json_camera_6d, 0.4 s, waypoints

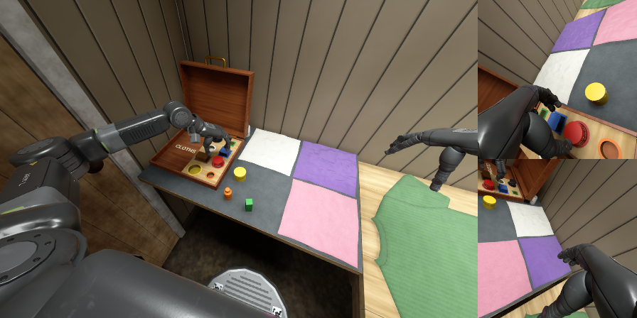R 426 19 416, 1 66 75, -29 -72 63, 96, tips 15 -12 123, 21 106 124, 4 106 125, -13 107 122, -28 104 102. L -85 -37 683, 1 65 76, -89 35 -28, 58, tips 15 -10 124, 23 -83 125, 6 -84 126, -10 -40 66, -21 -39 60. Base. Head 18 48. Camera 1429, 0 -66 -75
{"right": {"position": [0.426, 0.019, 0.416], "rotation": [-0.958, 0.219, -0.186, -0.287, -0.720, 0.632], "gripper": 0.096, "thumb": [0.015, -0.012, 0.123], "index": [0.021, 0.106, 0.124], "middle": [0.004, 0.106, 0.125], "ring": [-0.013, 0.107, 0.122], "little": [-0.028, 0.104, 0.102]}, "left": {"position": [-0.085, -0.037, 0.683], "rotation": [0.451, 0.678, -0.580, -0.892, 0.352, -0.284], "gripper": 0.058, "thumb": [0.015, -0.010, 0.124], "index": [0.023, -0.083, 0.125], "middle": [0.006, -0.084, 0.126], "ring": [-0.010, -0.040, 0.066], "little": [-0.021, -0.039, 0.060]}, "base": [0.000, 0.000, 0.000], "head": [0.316, 0.839]}

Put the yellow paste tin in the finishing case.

{"right": {"position": [0.426, 0.019, 0.416], "rotation": [-0.957, 0.223, -0.185, -0.290, -0.720, 0.630], "gripper": 0.096, "thumb": [0.015, -0.012, 0.123], "index": [0.021, 0.106, 0.124], "middle": [0.004, 0.106, 0.125], "ring": [-0.013, 0.107, 0.122], "little": [-0.028, 0.104, 0.102]}, "left": {"position": [-0.037, -0.026, 0.656], "rotation": [0.613, 0.596, -0.519, -0.790, 0.469, -0.395], "gripper": 0.068, "thumb": [0.015, -0.005, 0.124], "index": [0.023, -0.088, 0.125], "middle": [0.006, -0.088, 0.126], "ring": [-0.010, -0.040, 0.066], "little": [-0.021, -0.039, 0.059]}, "base": [-0.001, 0.000, 0.000], "head": [0.316, 0.839]}
